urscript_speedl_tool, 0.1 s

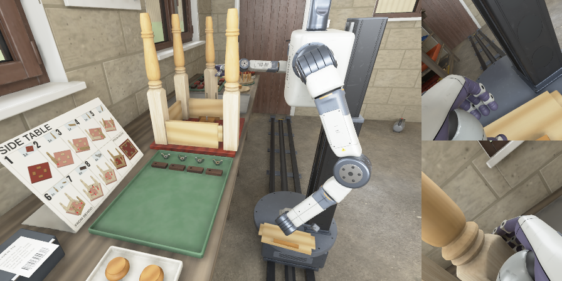R -8 296 1422, -68 25 -69, -72 -2 69, 75, tips 15 2 124, 21 92 126, 4 92 126, -12 92 121, -27 91 108. L 350 866 736, 16 97 18, -32 22 -92, 36, tips 15 -22 125, 21 -72 125, 4 -73 125, -13 -73 122, -28 -75 109. Base. Camera 1284, -2 47 88, 100 3 0

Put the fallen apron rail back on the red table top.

speedl(in_tool([-0.008, 0.002, -0.144, 0.00, 0.00, 0.00]), a=5) # right
rq_move(55) # right
set_thumb([0.000, 0.000, 0.000]) # right
set_index([0.000, 0.000, 0.000]) # right
set_middle([0.000, 0.000, 0.000]) # right
set_ring([0.000, 0.000, 0.000]) # right
set_little([0.000, 0.000, 0.000]) # right
speedl(in_tool([0.000, 0.000, 0.000, 0.00, 0.00, 0.00]), a=5) # left
rq_move(160) # left
set_thumb([0.000, 0.000, 0.000]) # left
set_index([0.000, 0.000, 0.000]) # left
set_middle([0.000, 0.000, 0.000]) # left
set_ring([0.000, 0.000, 0.000]) # left
set_little([0.000, 0.000, 0.000]) # left
set_base([0.000, 0.000, 0.00])
